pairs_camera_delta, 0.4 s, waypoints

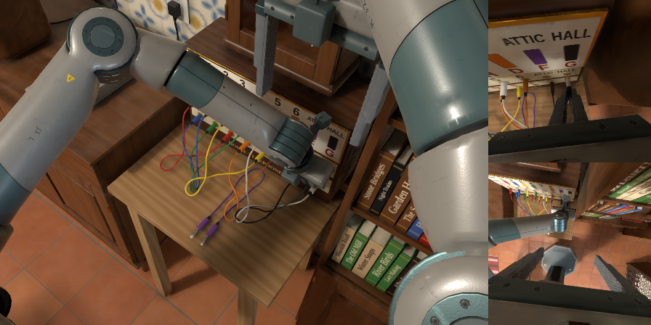R 82 -69 521, -3 61 79, 80 49 -35, 128. L 153 41 960, 29 29 91, 80 44 -40, 12. Base. Camera 917, 3 -61 -79

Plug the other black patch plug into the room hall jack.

R: position x=+0 y=+0 z=+0 rotation rx=+0.0 ry=+0.0 rz=+0.0 | L: position x=+6 y=-7 z=+5 grip=-11 | base forward=+0 left=+0 turn_left=+0.0
